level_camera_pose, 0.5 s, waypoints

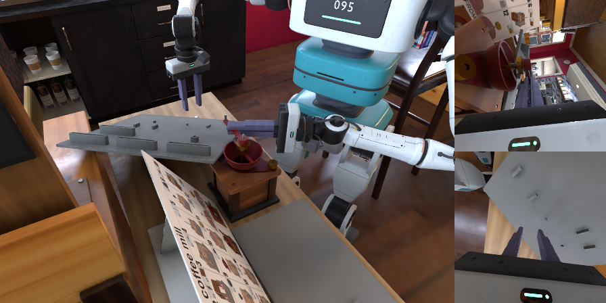R -136 554 873, -2 100 1, -82 -1 -57, 40. L -1 475 628, -100 0 7, 0 -100 0, 4. Base. Camera 1455, -2 66 75, 100 3 0
R466639468498600501418499443040 L500619407400500507500400500004 B500500500

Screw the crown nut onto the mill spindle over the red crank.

R466644477499600501402499478040 L500619407400501507499400500004
